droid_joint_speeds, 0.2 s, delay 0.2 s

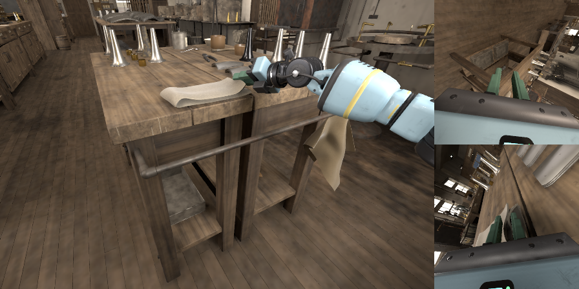R joints 130 58 -79 72 -88 25 38, 806 -426 892, 93 26 -28, 1 -75 -66, 20. L joints 137 63 -59 106 -99 74 114, 631 316 995, 77 -27 -57, 54 -19 82, 24. Torso joints 169. Camera 268 -43 1078, 73 -41 -55, -49 -87 0

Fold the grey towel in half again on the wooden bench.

[0.29, 0.03, -0.15, 0.12, -0.57, 0.35, -0.07, 0.73, 0.00, 0.00, 0.00, 0.00, 0.00, 0.00, 0.00, 0.79, 0.000]
